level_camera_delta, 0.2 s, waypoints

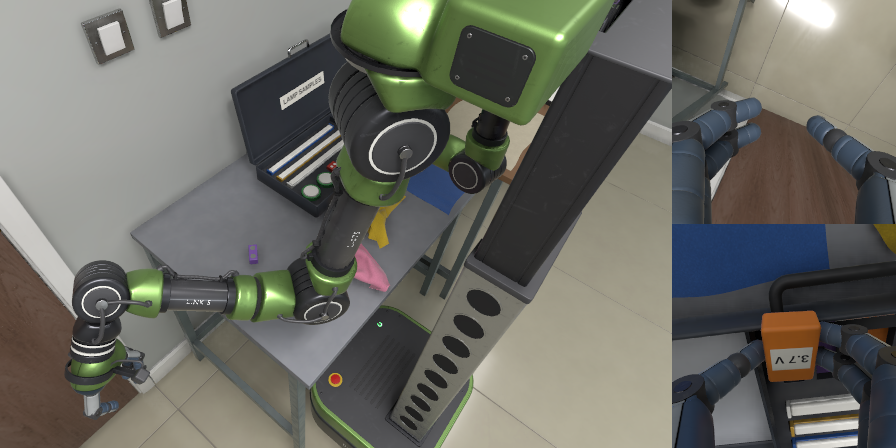R 180 898 1066, -3 100 -2, -64 -3 -77, 35, tips 0 -21 143, 12 32 145, -12 30 147. L -333 802 267, 1 100 0, -32 0 -95, 37, tips 0 28 146, 12 -26 147, -12 -26 147. Base. Camera 1761, 4 77 63, 100 -5 0

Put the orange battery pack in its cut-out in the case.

R499496499502497497485t500514495i500478497m500481495 L501499501500500500501t500501500i500501500m500501500 B500500500
